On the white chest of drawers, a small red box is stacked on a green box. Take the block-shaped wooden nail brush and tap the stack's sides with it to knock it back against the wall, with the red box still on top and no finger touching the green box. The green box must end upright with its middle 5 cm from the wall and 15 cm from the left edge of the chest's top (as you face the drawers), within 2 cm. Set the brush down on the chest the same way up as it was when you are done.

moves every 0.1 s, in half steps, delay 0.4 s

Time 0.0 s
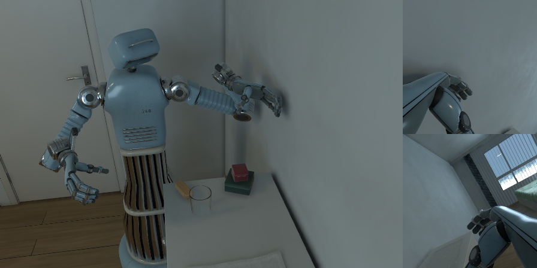C532 R408683472594533496500488401108t516523626i525655627m507655627r489656622l472656603e330721559 L541651525480549415405513529108t516477626i525345627m507345627r489344622l472344603e539695611

hold
R500496500 L500496500
R500488502e490482500 L500488502e496498489
R500478502e483464503 L500480502e493494482
R500470502e483456503 L498470502e493484484
R498464502e485450503 L498462502e495474485
R500456500e485444501 L500456500e495466485
R500448500e488440498 L500448500e497458483
R498446500e490442498 L500448500e497458483
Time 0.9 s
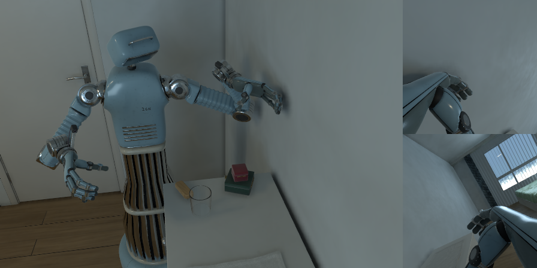C532 R408680472594533496500488401108t516523626i525655627m507655627r489656622l472656603e328717559 L541648525480549415405513530108t516477626i525345627m507345627r489344622l472344603e539694609

R500456500e492448500 L500454502e496462489
R500460500e493452503 L500460500e495466493
R500458502e495454503 L500460500e495466493
R500458502e495452503 L500458500e495464493
R500458500e495452503 L500458500e495464493
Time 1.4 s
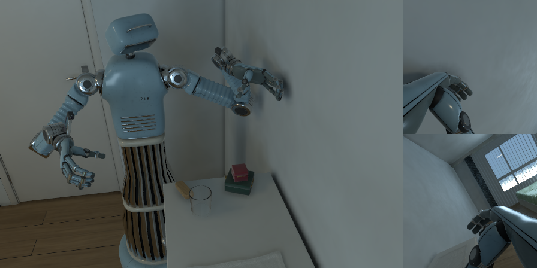C532 R408666472594533496500488401108t516523626i525655627m507655627r489656622l472656603e325701559 L541634525480549415405512529108t516477626i525345627m507345627r489344622l472344603e538684604

R500458500e496452501 L498458500e495464493
R498458500e494452501 L500456500e496462491
R498460500e496454501 L500460502e495466493
R500460500e496454501 L498460502e495466493
R500458500e496454501 L498458500e496464491
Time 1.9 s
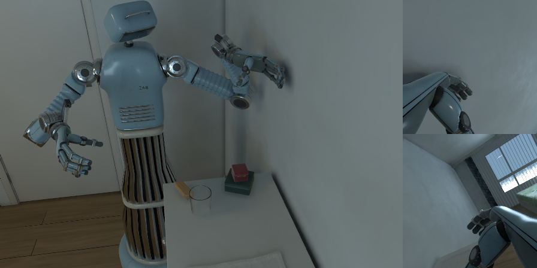C532 R408655472594533496500488401108t516523626i525655627m507655627r489656622l472656603e323688560 L541622525480549415405513530108t516477626i525345627m507345627r489344622l472344603e536674602

R500458500e496454501 L500458500e496464491
R500460500e496454501 L500460500e495466493
R500462502e495456503 L500462500e495466493
R500462502e496456501 L500462500e496466491
R500464500e496458501 L500462500e494468491
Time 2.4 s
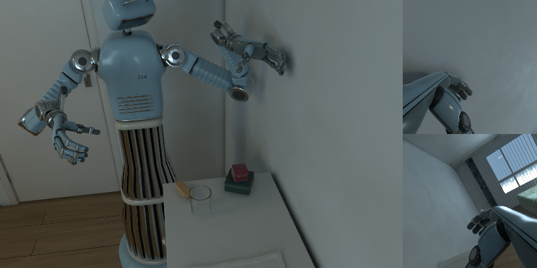C532 R408643472594533496500488401108t516523626i525655627m507655627r489656622l472656603e322674560 L541611525480549415405513530108t516477626i525345627m507345627r489344622l472344603e535663600

R500462500e496456501 L500462500e494468491
R500460500e496454501 L500460500e494466489
R498460500e496454501 L500460502e492468488
R498466500e495456503 L500466500e488474489
R500476502e495464505 L500476500e487482491
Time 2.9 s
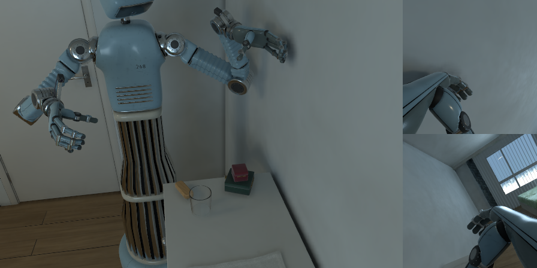C532 R408632472594533496500488401108t516523626i525655627m507655627r489656622l472656603e321662560 L541600525480549415405512529108t516477626i525345627m507345627r489344622l472344603e534654597

R500486502e495478503 L498486500e490492488
R500494500e496490499 Le492498486
L500498500
hold
hold
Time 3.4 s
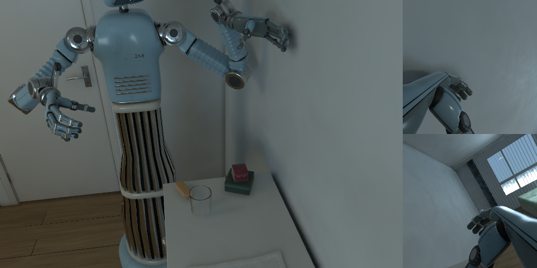C532 R408624472594533496500488401108t516523626i525655627m507655627r489656622l472656603e320650561 L541592525480549415405513530108t516477626i525345627m507345627r489344622l472344603e531646594

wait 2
Lr500512503l500503502
Lr499548501l502530515
Li501500500r500579478l507571508
Lr501576450l509588473
Lr501544452l505561449
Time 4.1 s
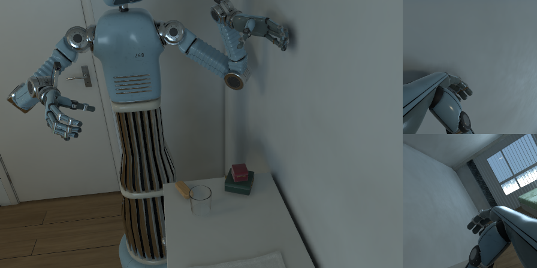C532 R408623472594533496500488401108t516523626i525655627m507655627r489656622l472656603e319649561 L541591525480549415405513529108t516477626i525345627m507345627r489344622l472344603e530646593

Lr501514471l502524457
Ll500503477
Lr501501497l501501492
Ll501500494
Lt500499500i500501500m500501500
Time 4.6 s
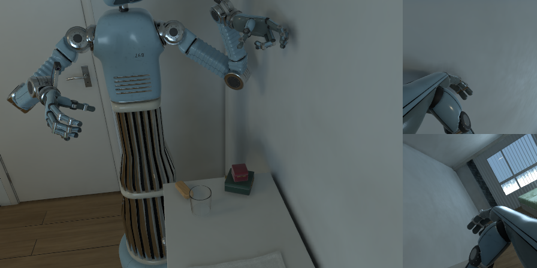C532 R408623472594533496500488401108t516523626i525655627m507655627r489656622l472656603e319649561 L541591525480549415405513529108t516478627i526345627m507345627r489434581l479437587e530646593

L491506486502506492500t500492502i500512500m500512500l501500499
L476514465504514480500t500490502
L461524450505520473500t500490500i500512500m500512500
L448534441505526466500t500489499i500511500m500511500
L442542442505528462500t500489499i500505500m500505500
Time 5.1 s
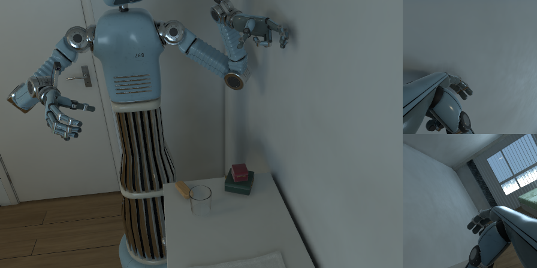C532 R408623472594533496500488401108t516523626i525655627m507655627r489656622l472656603e319649561 L541591525480549415405513529108t516477626i526345627m507345627r490437572l479439563e530646593

L439548447506528460500i500505500m500505500
L435554455506530460500t500495499
L432558460506530460500t500503500r500500499l501500499
L431564466505530462500t500499501i499506501m500506500r500500496l501500497e491518545
L430570472507530463500t500499500i500501500m500501500r500500499l501500500e495512546
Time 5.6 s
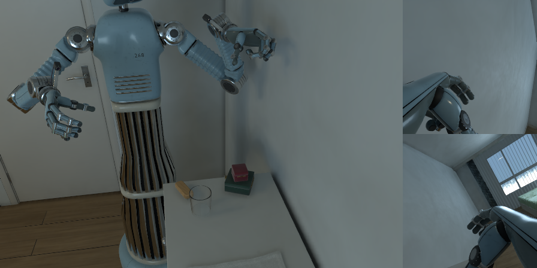C532 R408623472594533496500488401108t516523626i525655627m507655627r489656622l472656603e319649561 L530599511479559422420535548082t516462629i526363627m506363627r490437572l479440563e526653597

L429574478508530461500t500497499i500499500r500500501e495508544
L430578484505530462500e496502542
L431582490505530462500e502498543
L432588495508530461500e507494536
L433592499508528461500e508490532
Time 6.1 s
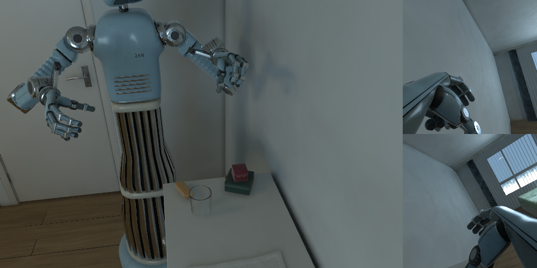C532 R408623472594533496500488401108t516523626i525655627m507655627r489656622l472656603e319649561 L513615501483570431450554568075t516459629i525368628m506367627r490437570l479439561e523659608

L436594506507528463500e511486529
L438598512507530463500
L442602515508530461500
L446602518508530461500
L451604523510530461500
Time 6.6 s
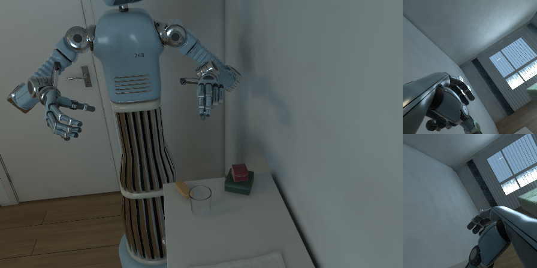C532 R408623472594533496500488401108t516523626i525655627m507655627r489656622l472656603e319648561 L493641499495580440497560580075t516457628i526365628m506366627r491437572l479440563e523659618

L456608528510530461500
L459608531509530463500
L467608534509528463500
L473608535508528461500
L478606539508530461500
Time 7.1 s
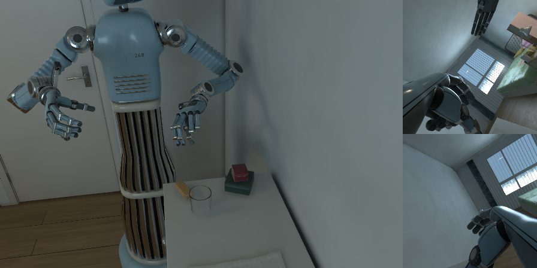C532 R408623472594533496500488401108t516523626i525655627m507655627r489656622l472656603e319649561 L477669503510583445541547578075t516457628i526365628m506366627r491437572l479440563e526656622

L484604540510530461500
L491592537509526465500
L498574530507520473500
L500546520505514483500
hold
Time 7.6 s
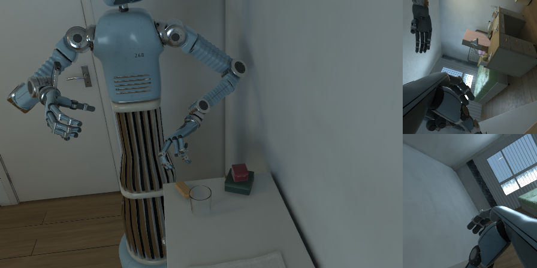C532 R408623472594533496500488401108t516523626i525655627m507655627r489656622l472656603e319649561 L469699513526579445574521564075t516457628i526365628m506366627r491437572l479440563e529653620

hold
hold
L500518498t500494500i500507500m500507500
L503538494t500489500i500511500m500512500
L503546494t500489500i500511500
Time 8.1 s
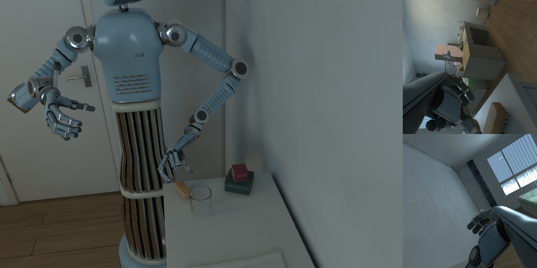C532 R408623472594533496500488401108t516523626i525655627m507655627r489656622l472656603e319649561 L468716519534575443586500552075t516457628i526365628m506366627r491437572l479440563e530651616

L503548496t500496500i500505500m500505500
L502538498t500496500i500503500m500502500
L500524500t500498500m500502500r500500499l501500499
L500512500m500501500l501500500
Lt500498500i500502500m500502500l501500499
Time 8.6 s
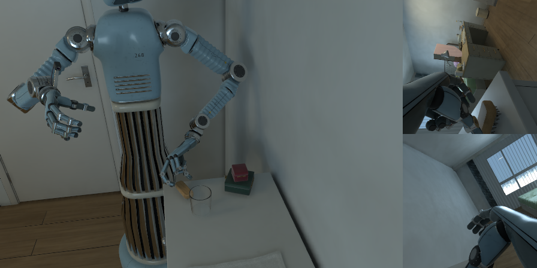C532 R408623472594533496500488401108t516523626i525655627m507655627r489656622l472656603e319649561 L469722518534575444586500552056t516448628i526375628m506376627r491437572l479440563e528655615

Lt500499500i500500499m500499500l501500500
Li500500499
Li500499500
Lt500495499i500506500m500506500
Lt500489499i500512501m500512500
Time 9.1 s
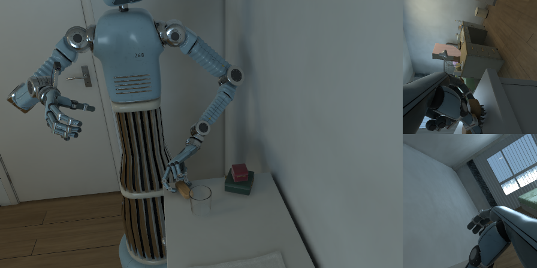C532 R408623472594533496500488401108t516523626i525655627m507655627r489656622l472656603e319648561 L469729518534575444585500552050t516445628i526378628m506378627r491437571l479440563e525658616

Lt500489498i500512500m500512500
Lt500494501i500501500m500505500
Lt500496500i499502499m500501499r500500499l500500499
Lt501491499i499507498m500506497r500500496l501500497
Lt501486497i499511498m500509497l501500496
Lr500500496
